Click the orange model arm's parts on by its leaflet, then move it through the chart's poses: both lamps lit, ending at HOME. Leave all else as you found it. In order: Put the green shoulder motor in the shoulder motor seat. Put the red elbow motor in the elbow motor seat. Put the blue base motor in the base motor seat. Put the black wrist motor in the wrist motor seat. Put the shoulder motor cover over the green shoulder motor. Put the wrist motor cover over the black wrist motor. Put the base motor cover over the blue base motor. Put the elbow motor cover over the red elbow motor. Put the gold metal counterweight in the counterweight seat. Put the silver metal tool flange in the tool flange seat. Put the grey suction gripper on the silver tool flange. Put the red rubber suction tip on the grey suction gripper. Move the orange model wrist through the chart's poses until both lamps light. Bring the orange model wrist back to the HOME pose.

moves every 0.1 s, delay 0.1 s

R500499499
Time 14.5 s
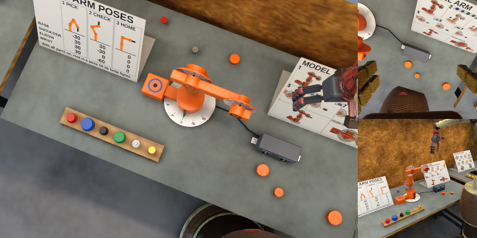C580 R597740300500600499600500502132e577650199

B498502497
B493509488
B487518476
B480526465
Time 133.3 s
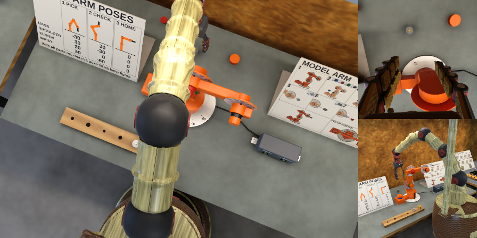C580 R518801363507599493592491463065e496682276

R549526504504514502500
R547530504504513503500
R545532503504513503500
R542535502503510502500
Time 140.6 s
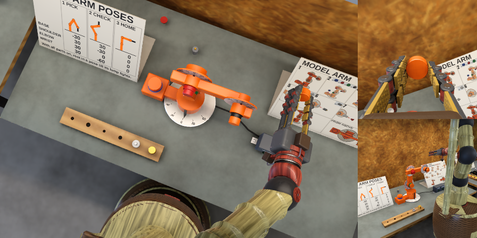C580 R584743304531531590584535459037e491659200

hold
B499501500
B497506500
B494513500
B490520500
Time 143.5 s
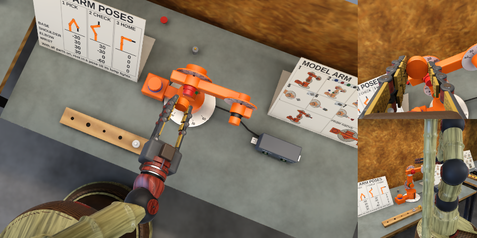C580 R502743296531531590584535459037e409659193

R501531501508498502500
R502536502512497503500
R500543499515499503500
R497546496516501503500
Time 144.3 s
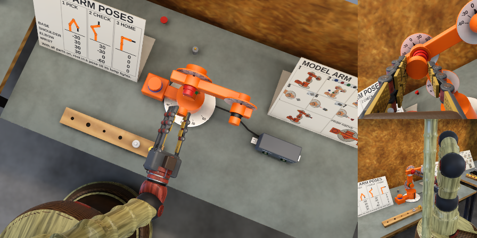C580 R502773297531502595581551472037e434680206

R501503508
hold
hold
R499498499
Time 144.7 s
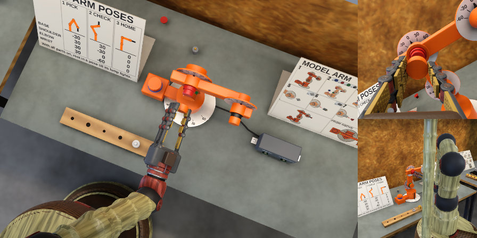C580 R503775300533500594581551472037e437684209

hold
R499499501
R499500501
hold
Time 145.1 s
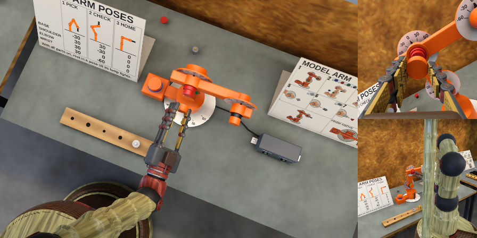C580 R503776300533500594581552472037e437684210

hold
hold
R500498500
R501498502
R501497504
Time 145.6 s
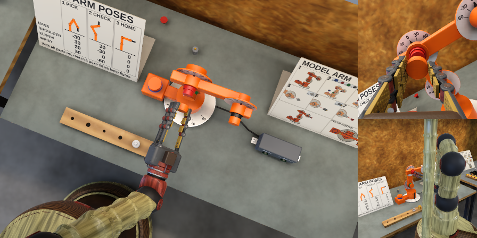C580 R503776301533500594581551472037e437684210

R501497505501500500500
R501498505
R502498504
R502497504500499500500
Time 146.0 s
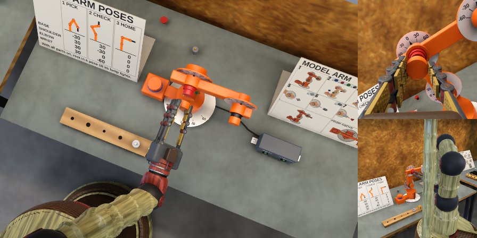C580 R504776303533499594581552472037e438685211

R502497504
R502497504
R501498505
R501498505
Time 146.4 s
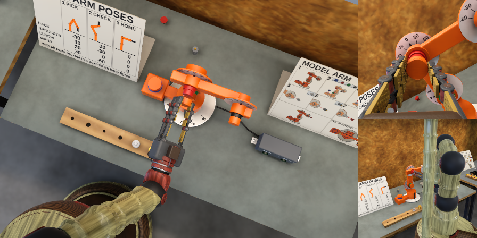C580 R506775305532499595581552473037e439685212

R501498504
R501497504
R500498504
R500498505
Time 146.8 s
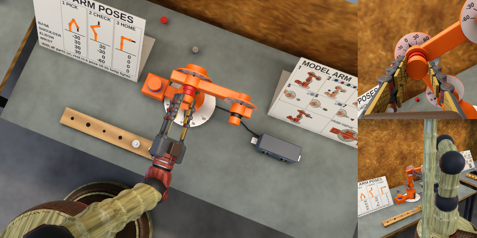C580 R507775307532499595581552473037e439686213

R501498505
R501498505
R500499504
R500499504
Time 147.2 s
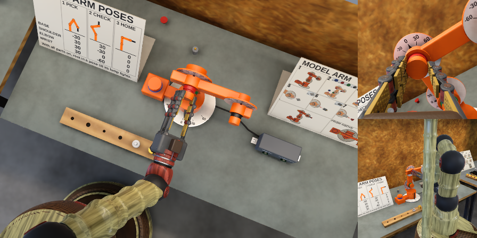C580 R507775310532499595581552473037e440686214

R501498504
R501498505
R501498505
R502498508
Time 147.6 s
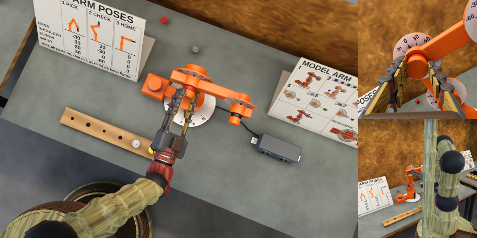C580 R508775311532499595581552473037e440687215

R503498510
R503498511
R503498511
hold
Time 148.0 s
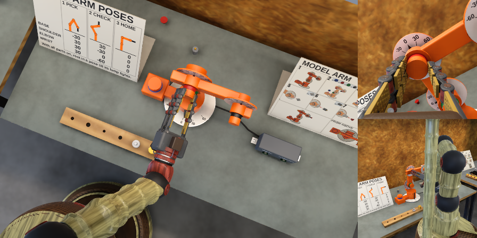C580 R508775311532499595581552473037e441687216

R500500502
R500499502
hold
hold
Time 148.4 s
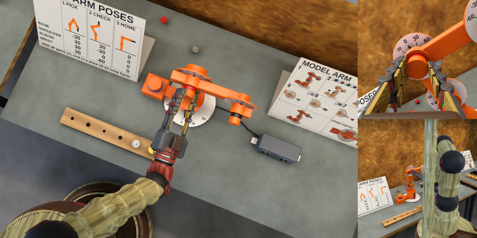C580 R508775311532499595581552473037e440687215

hold
hold
R499498500
hold
hold
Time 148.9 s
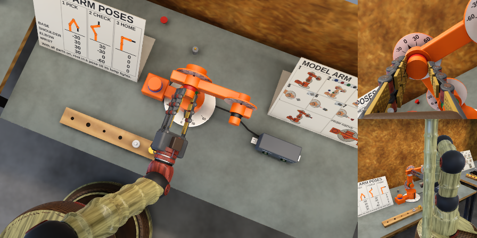C580 R508775311532499595581552473037e440687215

hold
R499498499
hold
hold
hold
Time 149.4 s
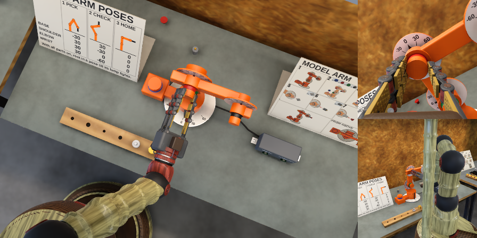C580 R508775311532499595581552473037e440687215

hold
R499498499500500500516
hold
hold
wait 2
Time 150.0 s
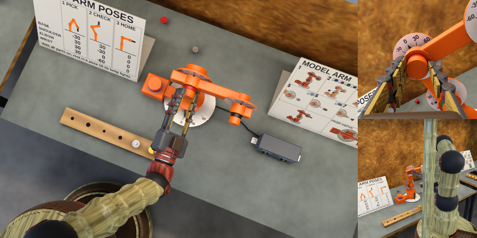C580 R508775311532500595581552473043e440687215

hold
R498498499
hold
R497498496
R495499489
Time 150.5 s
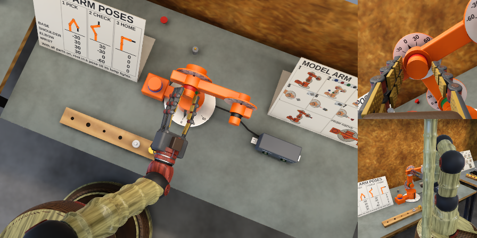C580 R508775311532500595581552473053e440686215

R493500481499500500500
R491502475495500502500
R490503475490499504500
R491505479486498505500
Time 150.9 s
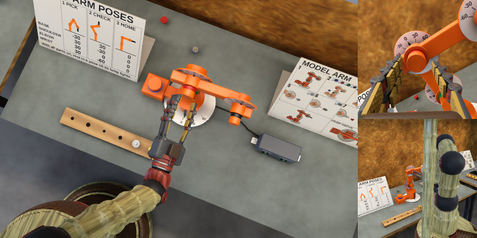C580 R506776304532503595580552471053e438684211

R493508484483498506500
R494510487482497506500
R494511487482497506500
R495512487481497506500
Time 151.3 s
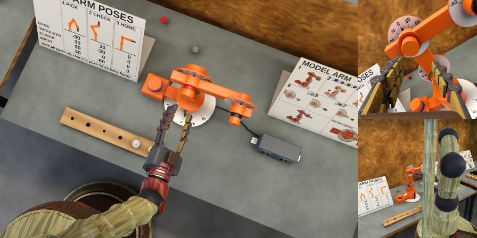C580 R502780297528526592577551462053e432675205

R495513487481496506500
R495513488482496506500
R495515488482496506500
R495515489482495506500
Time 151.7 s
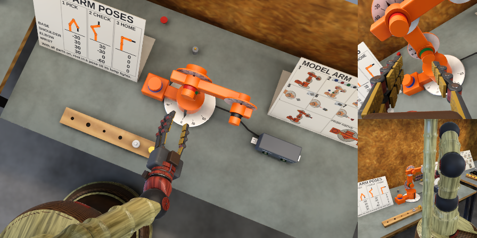C580 R500786292520551584576546453053e430668204

R494516489481495505500
R494517489481494505500
R494517489482494505500
R495519489482494504500
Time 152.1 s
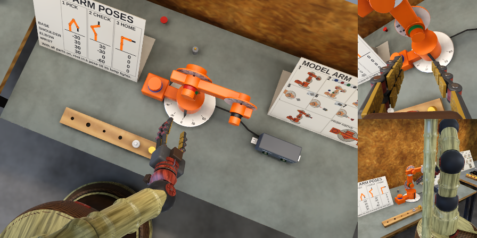C580 R499793287510572568576538448053e433663207

R494520489482493504500
R492522488482493504500
R490523487482493503500
R487525487482492501500
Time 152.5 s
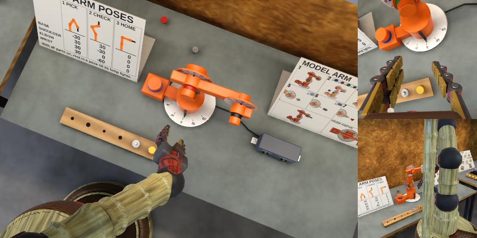C580 R497802282500588548579529446053e440661213

R482525489482491500500
R476525493482492499500
R471524496483492498500
R467524499484493497500
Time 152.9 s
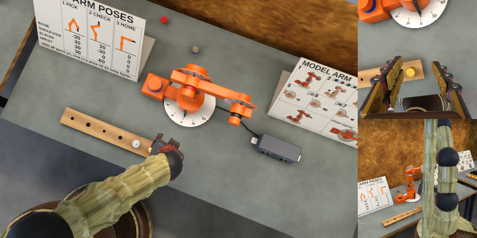C580 R491813278496597524585516450053e443662222

R469524501486494496500
R475526502488495497500
R483525501492497498500
R491522500
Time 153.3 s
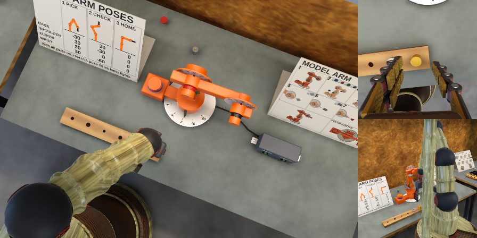C580 R479824278499600503590502456053e442666234

R496515499499500500500
hold
hold
hold
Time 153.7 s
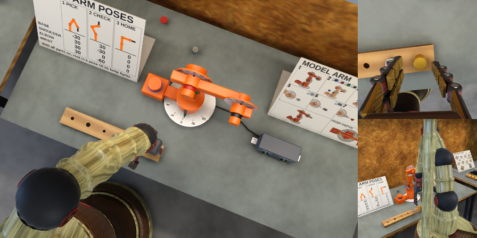C580 R477831278500600499590500457053e443670239

hold
R501507497500500500489
R501516495
R501522494
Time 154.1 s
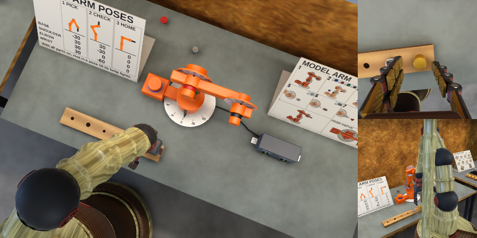C580 R477831278500600500590500457053e444671240

R501522496
R499519497
R499513499501500499500
R499506499
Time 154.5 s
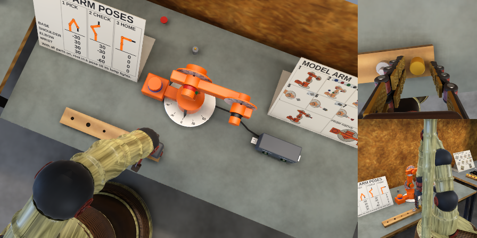C580 R478841277500600499590500457042e448677244

R499501499
hold
hold
R499498500500500500474
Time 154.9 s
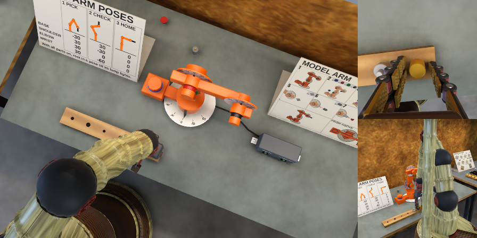C580 R478843277500600500590500457042e449678244

hold
hold
hold
hold
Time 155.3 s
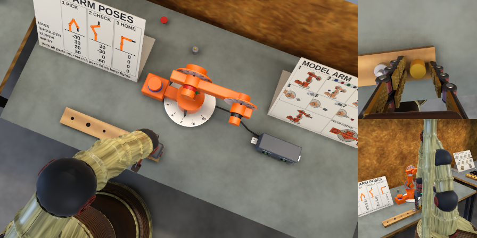C580 R478843277500600500590500457041e449678244

hold
hold
hold
hold
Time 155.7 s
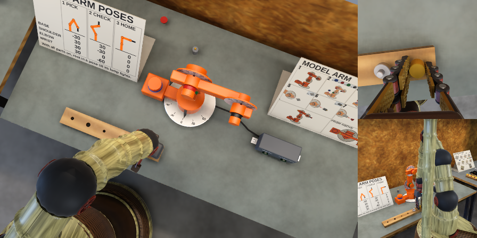C580 R478843277500600500590500457027e449678244

hold
R499497499
R499489499
R499478500
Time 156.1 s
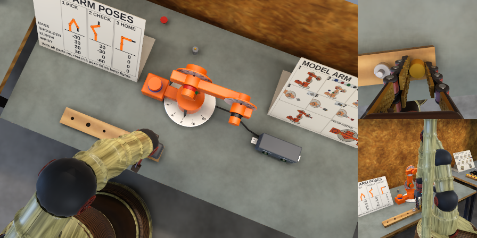C580 R477843277500600500590500457026e449678244

R499467504499499498500
R499461508497499496500
R498460516494499491500
R498463523492498487500
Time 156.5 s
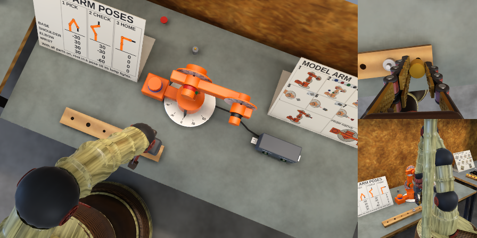C580 R477829279504600498590495458026e443671240

R498467528490498483500
R498469530490498482500
R497471530491497482500
R497471529492497482500
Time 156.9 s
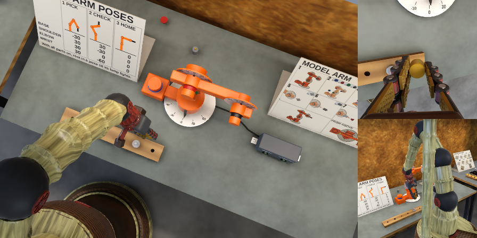C580 R477816290527595485587469463026e430667244

R497472527492497482500
R496472527492497481500
R496473526493497481500
R496473525493497481500
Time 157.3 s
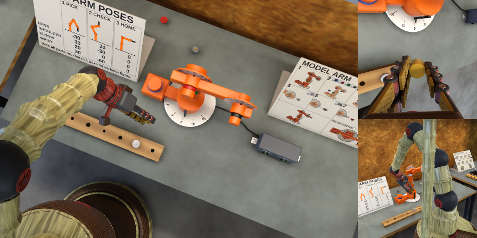C580 R475805302552582476577443471026e420669251

R497474523493498481500
R497474522493498481500
R497476521494498481500
R497477521494498481500
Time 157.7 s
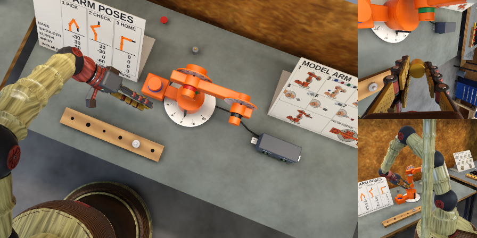C580 R474795313572563471560422480026e412674260

R498478522494498481500
R499478522495498480500
R500479522495499480500
R501479521495499480500
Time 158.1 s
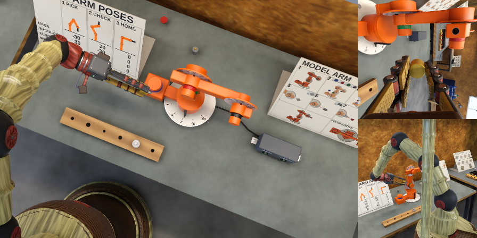C580 R472786323587539469536408488026e407683269

R504480520494499481500
R507481518495499482500
R512483515496500485500
R517485511497500487500
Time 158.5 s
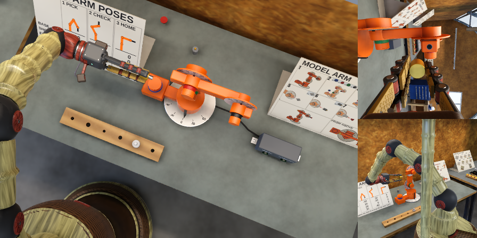C580 R474778332594513468511401494026e404694278

R521490504498500491500
R519495498
R512497496499499499500
hold
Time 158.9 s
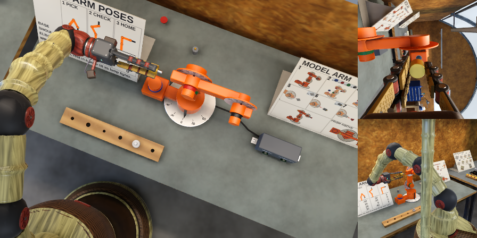C580 R481775334594502467501400497026e408699281

R500498498
hold
hold
hold
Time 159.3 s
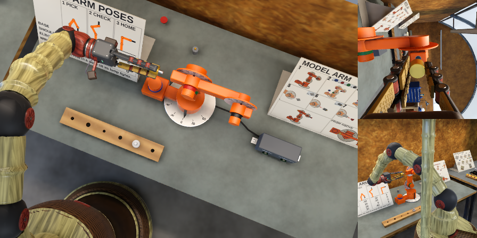C580 R481775334595502468501400498026e408699281

R502498497
R503498497
R502498497
hold
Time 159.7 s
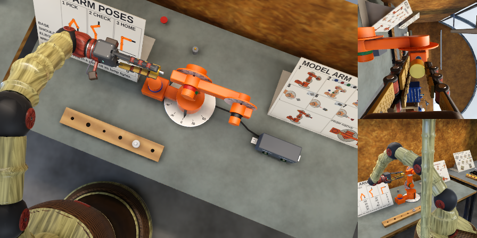C580 R482775333595502468501400498026e409699281

hold
R502498498
R507497497500501499500
R513497495
R514497494
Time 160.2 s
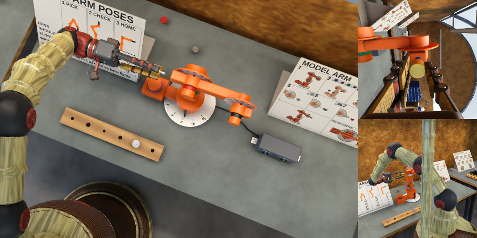C580 R484774333594501467500400498026e409699281

R511498494
R508498495
R508498496
R509498496
